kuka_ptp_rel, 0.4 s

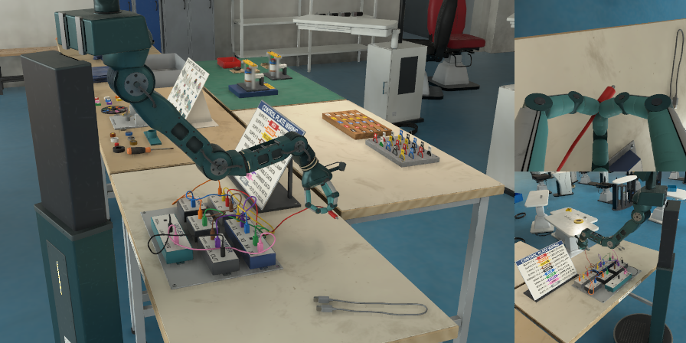R joints 16 34 67 -2 -66 126, 603 -236 918, -2 -57 -82, -88 -38 28, 2, tips 0 -10 136, 6 4 134, -9 5 136. Torso joints 739. Base. Camera -682 -1389 1744, 60 70 -37, 76 -65 0

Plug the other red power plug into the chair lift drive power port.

PTP_REL {A1 -0.01, A2 0.00, A3 -0.40, A4 -0.02, A5 0.40, A6 0.03}
GRIP(0.0)
SET_torso({t1 10.5})
